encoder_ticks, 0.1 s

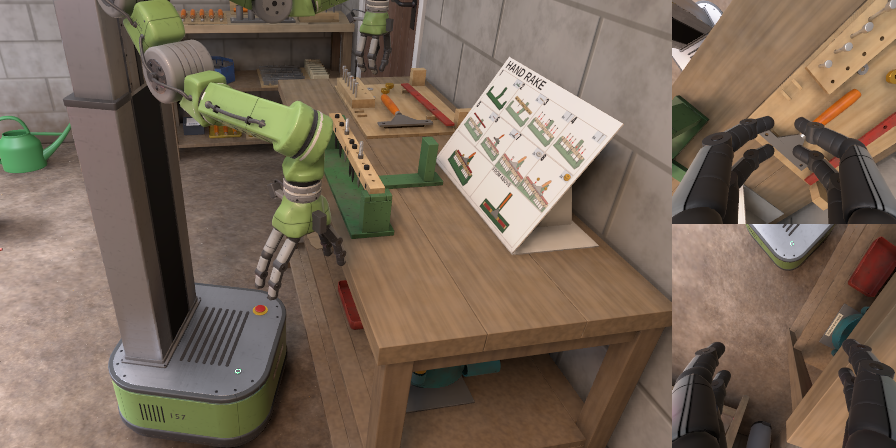R joints 35 -26 57 62 143 113 60, 367 -396 834, 0 0 -100, 67 74 0, 126, tips 18 -74 147, 18 74 147, -18 74 147, -18 -74 147. L joints 30 -19 71 57 56 -141 -92, 428 396 964, 0 -2 -100, 44 90 -1, 22, tips 18 19 147, 18 -19 147, -18 -19 147, -18 19 147. Torso joints 799. Base. Camera 495 -1123 1399, -8 84 -54, 99 12 4
2444,1748,2696,2754,3674,3337,2729,126,18,-74,147,18,74,147,-18,74,147,-18,-74,147,2394,1836,2852,2696,2680,446,1006,22,18,19,147,18,-19,147,-18,-19,147,-18,19,147,799,0,0,2048

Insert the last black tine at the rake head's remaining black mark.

2443,1748,2696,2754,3674,3337,2730,126,18,-74,147,18,74,147,-18,74,147,-18,-74,147,2476,1909,2806,2668,2669,453,917,22,18,19,147,18,-19,147,-18,-19,147,-18,19,147,799,0,0,2048
